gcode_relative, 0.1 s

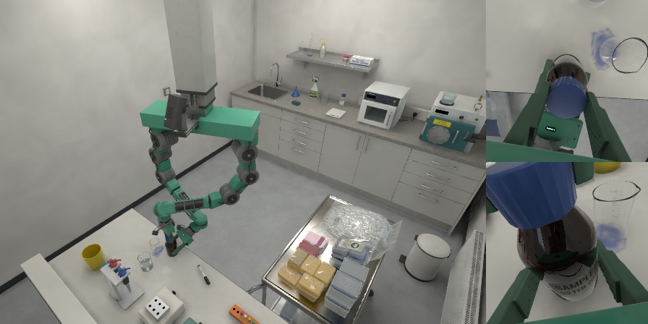R 283 -152 39, 71 -56 -42, -62 -79 0, 69. L 277 -148 127, 1 0 -100, -55 -84 0, 45. Base. Camera 1205 573 1437, -79 -23 -57, -27 96 -1

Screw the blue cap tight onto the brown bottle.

T1 G91 G1 X0.0 Y0.0 Z0.0 A0.0 B0.0 C0.0 S59.0
T2 G91 G1 X0.0 Y0.0 Z-1.0 A0.0 B0.0 C0.0 S38.5
